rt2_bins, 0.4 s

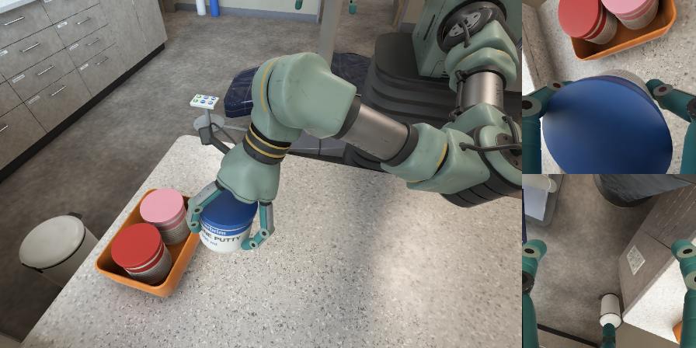R 382 48 316, 0 0 -100, 0 100 0, 142, tips 0 -82 147, 71 41 147, -71 41 147. L 441 702 171, 35 31 -89, 23 -94 -23, 81, tips 0 53 146, 40 -21 147, -42 -22 146. Camera 314 908 550, 20 -64 -74, -96 -28 -1

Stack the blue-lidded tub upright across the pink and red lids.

0 128 127 128 128 128 128 0 128 128 128 128 128 128 128 128 128 171 124 132 123 131 128 138 128 128 128 128 128 128 128 128 128
